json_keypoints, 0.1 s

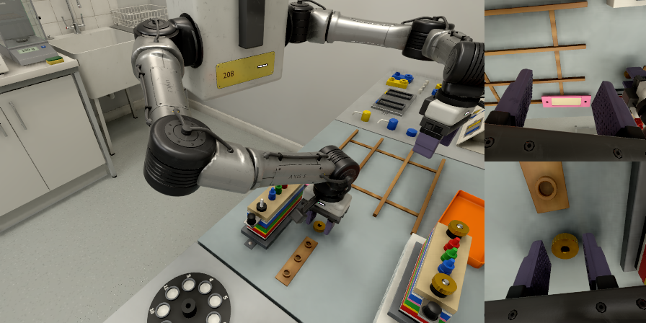R 482 -59 880, 0 0 -100, -97 -25 0, 38. L 569 153 1079, 0 0 -100, 0 -100 0, 68. Base. Camera 733 -476 1418, -64 46 -62, 58 81 0
{"right": {"points": [482.1, -58.3, 1000.2, 510.3, -51.3, 880.2, 453.9, -66.0, 880.2]}, "left": {"points": [569.7, 152.8, 1198.9, 569.4, 109.3, 1078.8, 569.5, 196.9, 1079.0]}, "base": [0.0, 0.0, 0.000]}

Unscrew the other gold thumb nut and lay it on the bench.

{"right": {"points": [481.5, -59.1, 1027.2, 510.0, -53.4, 907.2, 453.0, -65.6, 907.2]}, "left": {"points": [569.6, 152.7, 1199.0, 569.4, 109.2, 1078.9, 569.5, 196.7, 1079.1]}, "base": [-0.1, 0.0, 0.000]}
